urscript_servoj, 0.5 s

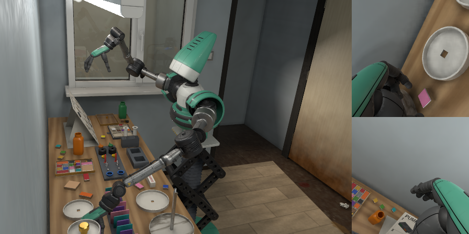R joints 108 44 -56 93 74 -108 42, 501 -202 522, 0 0 -100, 100 -1 0, 96, tips 15 -12 123, 21 106 124, 4 106 125, -13 107 122, -28 104 102. L joints 82 56 -109 54 79 -23 -5, 614 546 44, 6 39 -92, -98 18 1, 31, tips 15 -15 124, 15 -79 126, 6 -44 74, -10 -40 66, -21 -39 60. Torso joints 298. Base. Camera 689 1502 933, -34 -87 -36, -94 33 9
servoj([1.8928, 0.7594, -0.9833, 1.6160, 1.2844, -1.8840, 0.7333]) # right
rq_move(0) # right
set_thumb([0.015, -0.012, 0.123]) # right
set_index([0.021, 0.106, 0.124]) # right
set_middle([0.004, 0.106, 0.125]) # right
set_ring([-0.013, 0.107, 0.122]) # right
set_little([-0.028, 0.104, 0.102]) # right
servoj([1.4396, 0.9846, -1.9010, 0.9367, 1.3859, -0.4097, -0.0849]) # left
rq_move(172) # left
set_thumb([0.015, -0.015, 0.124]) # left
set_index([0.015, -0.079, 0.126]) # left
set_middle([0.006, -0.044, 0.074]) # left
set_ring([-0.010, -0.040, 0.066]) # left
set_little([-0.021, -0.039, 0.060]) # left
set_torso([0.298])
set_base([0.000, 0.000, 0.0000])

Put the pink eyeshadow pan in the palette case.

servoj([1.8927, 0.7588, -0.9836, 1.6144, 1.2842, -1.8835, 0.7325]) # right
servoj([1.4162, 0.9590, -1.9113, 0.9146, 1.3293, -0.3892, -0.0011]) # left
rq_move(185) # left
set_thumb([0.015, -0.019, 0.124]) # left
set_index([0.015, -0.075, 0.126]) # left
set_ring([-0.010, -0.040, 0.065]) # left
set_little([-0.022, -0.040, 0.059]) # left
set_base([0.000, 0.000, 0.0001])
